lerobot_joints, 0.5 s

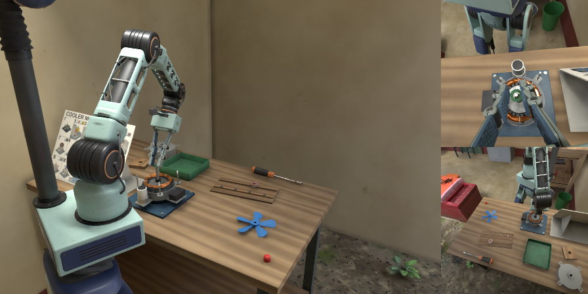R joints -34 40 9 91 0 83 7, 309 268 168, -48 -30 -82, -58 82 4, 22. Torso joints 392. Base. Camera -184 -870 742, 52 76 -39, 82 -57 0
{"j1.pos": -34.4, "j2.pos": 39.9, "j3.pos": 8.5, "j4.pos": 91.2, "j5.pos": 0.4, "j6.pos": 83.2, "j7.pos": 6.6, "grip.pos": 16, "t1.pos": 391.8, "forward.pos": 0.0, "left.pos": 0.0, "turn_left.pos": 0.0}

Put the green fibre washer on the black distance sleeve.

{"j1.pos": -34.4, "j2.pos": 40.7, "j3.pos": 8.5, "j4.pos": 91.4, "j5.pos": 0.3, "j6.pos": 82.2, "j7.pos": 6.7, "grip.pos": 14, "t1.pos": 391.8, "forward.pos": -0.1, "left.pos": 0.0, "turn_left.pos": 0.0}
